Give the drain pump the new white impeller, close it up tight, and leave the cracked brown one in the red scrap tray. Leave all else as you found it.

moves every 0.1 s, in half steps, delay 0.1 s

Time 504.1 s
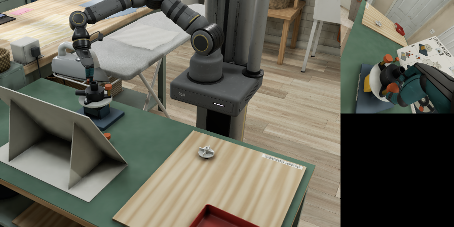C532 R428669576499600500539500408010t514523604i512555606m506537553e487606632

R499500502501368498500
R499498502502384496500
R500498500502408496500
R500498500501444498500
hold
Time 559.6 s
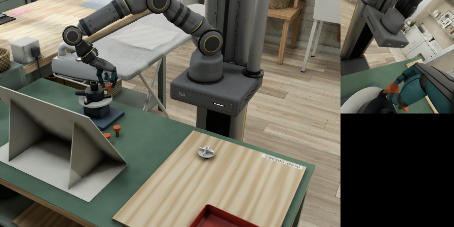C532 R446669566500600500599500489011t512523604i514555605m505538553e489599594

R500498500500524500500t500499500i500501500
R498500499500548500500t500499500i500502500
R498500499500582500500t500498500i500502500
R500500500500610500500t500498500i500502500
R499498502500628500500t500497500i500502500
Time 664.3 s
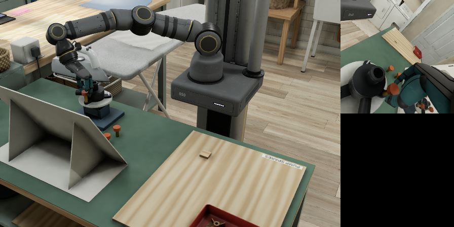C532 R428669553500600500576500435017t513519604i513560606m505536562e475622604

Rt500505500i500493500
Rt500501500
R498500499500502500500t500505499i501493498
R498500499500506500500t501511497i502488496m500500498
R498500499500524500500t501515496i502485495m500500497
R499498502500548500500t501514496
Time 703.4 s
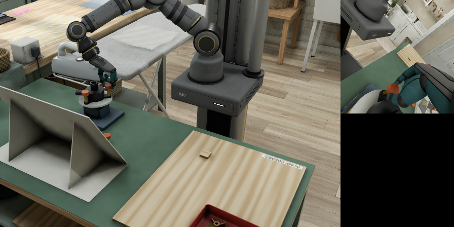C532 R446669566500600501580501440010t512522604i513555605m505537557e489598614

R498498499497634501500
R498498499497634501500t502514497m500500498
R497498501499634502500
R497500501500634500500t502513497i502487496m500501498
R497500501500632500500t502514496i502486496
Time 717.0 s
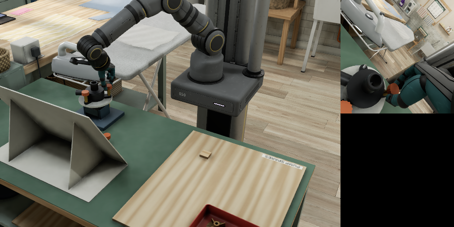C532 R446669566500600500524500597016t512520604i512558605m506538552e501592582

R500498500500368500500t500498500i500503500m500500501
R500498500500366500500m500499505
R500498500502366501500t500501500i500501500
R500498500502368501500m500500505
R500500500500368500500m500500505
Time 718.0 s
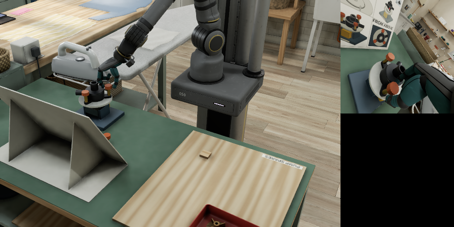C532 R447669566500600501400500502018t512519604i512561606m505537562e526576600

R496500498498448499500
R498500499498450499500
R497500501500450500500
R497500501500452500500
R497500501500452500500
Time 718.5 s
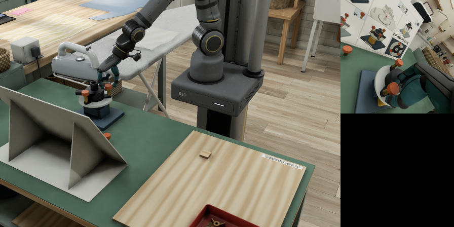C532 R446669566500600501408501461017t512519604i512561606m505536562e527576604

R499500497500454500500e484504519
R497498496499452502500
R497498496499446502500
R497498496498420499500
R499500497498394499500
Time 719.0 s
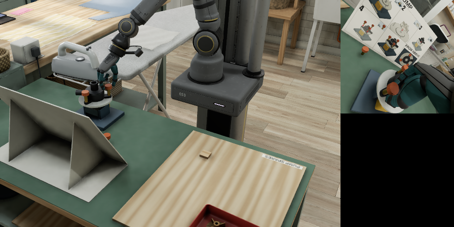C532 R446669566500600501429501429017t512519604i512561606m505536562e523577608

R498498499498374499500
R497498501500368500500
R499500502500366500500
R499502502500366500500
R499504502501368498500
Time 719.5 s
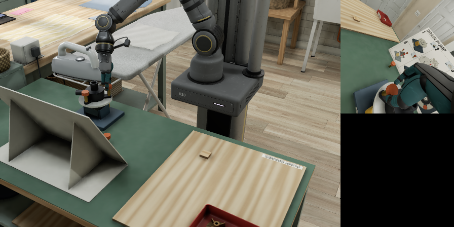C532 R446669565499600500517500401017t512519604i512561606m505536562e503585616

R499502502501368498500
R500502500503368499500
R500502500502368501500
R501502498502368501500
R501502498503372499500e455558447
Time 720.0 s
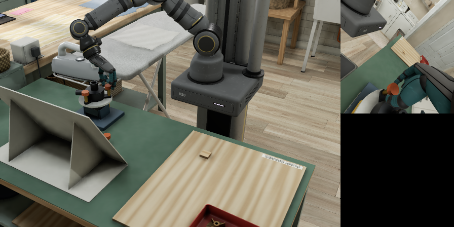C532 R446669566499600499591500459017t512519604i512561606m505536562e487600611

R501500498503390499500
R501500498503416499500
R501498498502452501500
R500498500502478501500
R500500500
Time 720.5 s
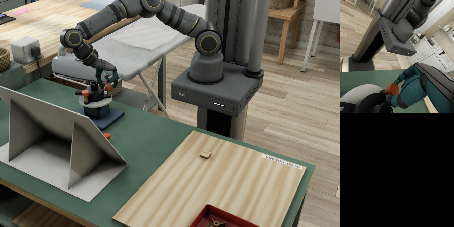C532 R446669566500600500599500513017t513519604i512561606m505536562e482606604

hold
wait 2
Ri500498500
Rt500505500i500494500
Ri500494500
Ri500493500
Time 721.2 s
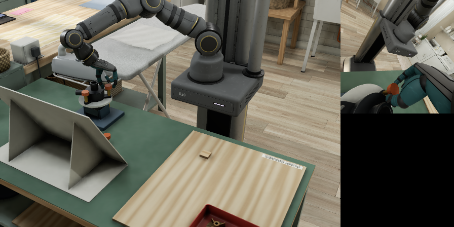C532 R446669566500600500599500515013t513521604i513557606m505536562e482606603

Rt501500500i500497500
R500500500500502500500t501507498i502491497m500500499
R500500500500506500500t502515495i503484494m500500497
R498500499500524500500t502521493i504479492
R498498499500548500500i503480493m500500497
R500498500500582500500t501519494m500500497
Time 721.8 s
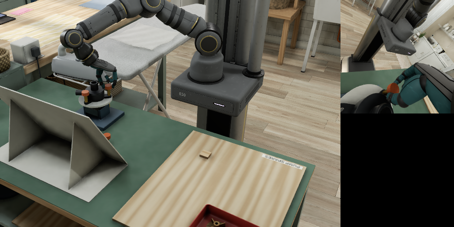C532 R446669565500600500600500503010t512523604i515554605m505537559e483605605

R500498500499608502500t502519494
R500498500499626502500m500500497e541450567
R498498499500632500500
R498498499498634499500t505519494m500500497
R498498499498634499500
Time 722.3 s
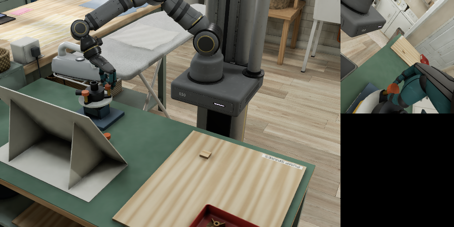C532 R446669566500600501574501433010t511523604i515554605m505537556e489598615

R498498499497634501500
R498498499500636500500t505520494m500501498
R497498501500636500500
R499498502500634500500
R499500502500634500500
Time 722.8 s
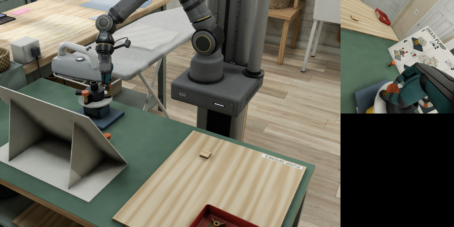C532 R446669565500600500475500403010t513523604i514554605m505538553e512581615

R499500502500628500500
R499500502500604500500
R499500502501576503500
R500500500502556501500
R500500500502548501500
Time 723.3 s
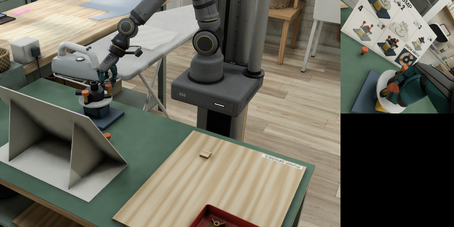C532 R446669566500600500419500441010t514523604i514554606m505538553e524576607

R502500501500546500500
R502500501500546500500
R500500500500548500500
R500500500500550500500
R500498500500554500500
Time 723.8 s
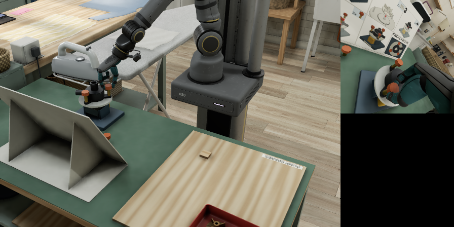C532 R446669566501600500404501472010t513524604i514555606m505538553e527576604

R500498500502554501500
R500498500502562501500
R499500502502586501500e476506471
R499500502502610501500
R498498499502626501500
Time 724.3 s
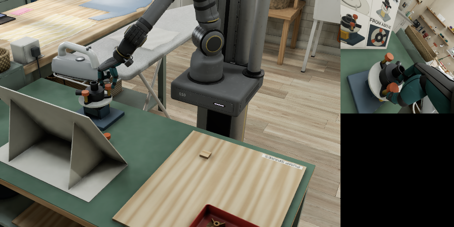C532 R446669566500600500404501529010t514523604i514555606m505538553e524577599

R498498499502630501500
R500500500500624500500
R500500500500614500500
R500500500500604500500t505520493
R500498500501596498500
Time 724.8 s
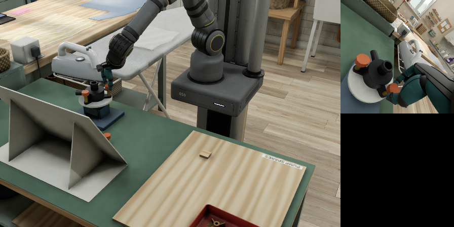C532 R446669566499600500461500592010t513523604i514554606m505538553e511584588

R500498500501590498500
R500500500501586498500
R500500500500582500500
R500498500500576500500
R500498500500570500500
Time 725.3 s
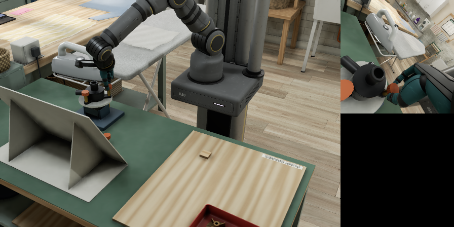C532 R446669566500600500518500598010t511523604i515554606m505538553e503591582

R500498500500562500500t509520493
R500498500500556500500
R501498498500546500500
R500498500500530500500
Rt512520493
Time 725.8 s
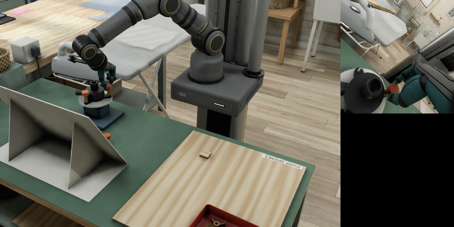C532 R446669566500600501557500582010t510524604i515554606m505538553e497597581

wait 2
Rt509513496i500487495
Rt502503499i500497499
Rt500499500i500501500
Rt500499500i500502500
R501498498t500499500i500502500
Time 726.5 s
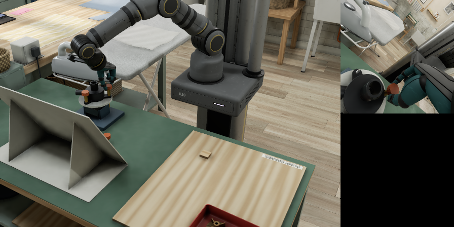C532 R446669566500600501559500580012t509522604i515556606m505538553e497597581

Rt500498500i500502500
Rt502494500i500506500m500499502
Ri499506500m500499506
Rt503496500i498504499m500499507
Rm500499506
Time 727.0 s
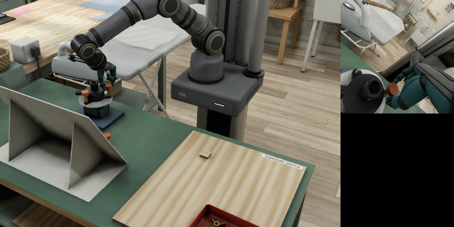C532 R446669566500600501560500580021t511516604i514562606m505536558e497597581

R499494502m500500504e496498509
R500482500i499500500
R500468500498498499500m500501502
R499464497498492499500
R498466490500480500500m500500501
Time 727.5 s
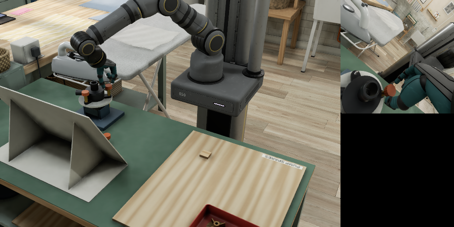C532 R446666566500600500559500581021t512516604i513562605m505537562e497596582

R497470479500462500500
R495470464500442500500
R494474453500422500500
R494480444500406500500
R495486437502392501500
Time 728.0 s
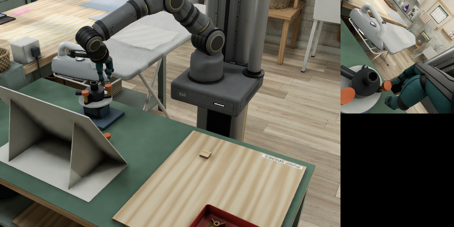C532 R445659559500600500526500597021t512516604i513562605m505536562e500594581

R496490436502386501500
R497494437500382500500
R497498437500382500500
R499502437500382500500
R502506436499382502500e534468536
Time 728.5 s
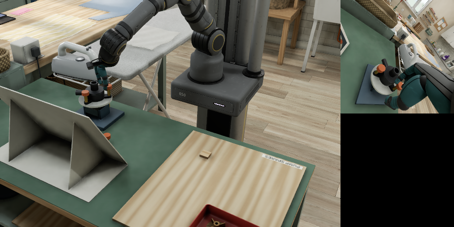C532 R445658546500600500445500583021t512516604i513562605m505536562e509588581

R505512438497382501500
R506518441498382499500
R507524444498382499500
R508532446500382500500
R510538452498384499500
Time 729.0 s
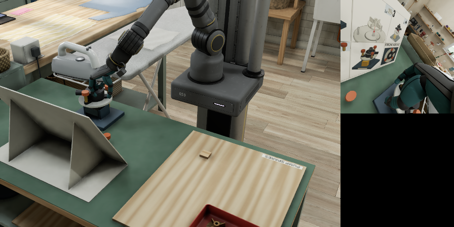C532 R446662532500600501400500502021t512516604i513562605m505536562e516581589

R513544455498382499500
R509550462498382499500
R507556468498382499500e410532557
R506560474499384497500
R503556479497384496500
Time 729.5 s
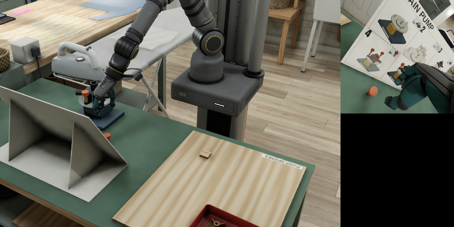C532 R449674524500600503434502425021t512516604i513562605m505536562e504585598

R502546483495386497500
R498540490493392497500
R496536494493406497500
R496534498495424496500
R498530499499444497500
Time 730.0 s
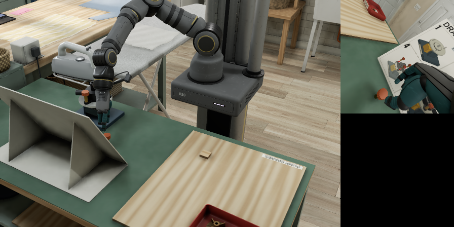C532 R449683521500600500503500400021t512516604i513562605m505536562e479612613

R500524500500462500500
R500516500500480500500
hold
hold
hold
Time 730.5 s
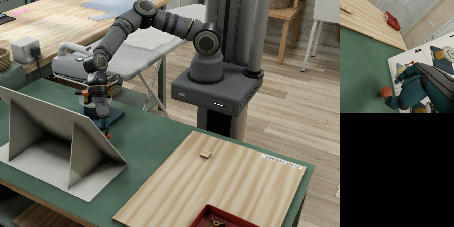C532 R449686521500600500520500402021t512516604i513562605m505536562e476618613

R500508500
R500518500
R500528500
R501530498
R501526498
R500518500
